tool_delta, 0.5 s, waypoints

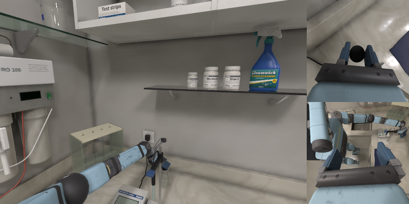R 281 -110 117, -83 53 17, 18 -2 98, 94. L 69 507 778, 69 67 27, 36 0 -93, 39. Camera 650, 0 18 98, 100 0 0

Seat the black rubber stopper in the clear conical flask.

R500500500 L498500503500493500490
